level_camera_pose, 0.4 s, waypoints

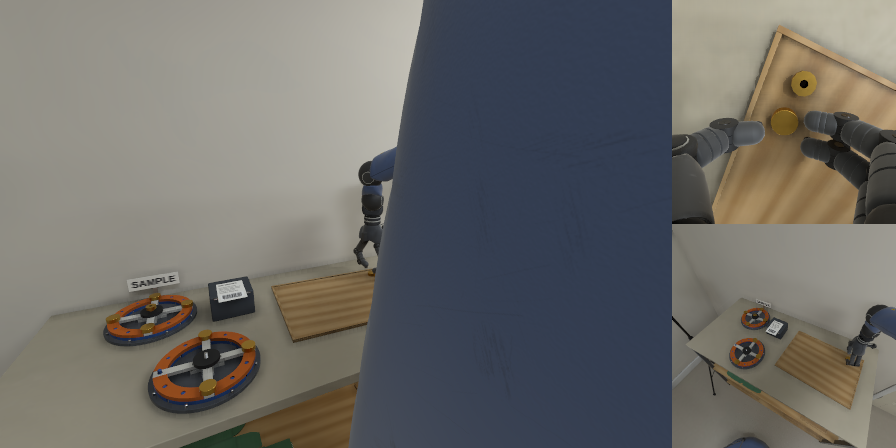R 131 461 1049, 1 100 0, 66 -1 -75, 37, tips 0 -31 158, 15 29 160, -15 29 160. Base. Camera 491, 0 26 97, 100 1 0
R533615512501600500566499425037t500500500i500500500m500500500 B500500500

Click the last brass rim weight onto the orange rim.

R533620512501600500566499425037
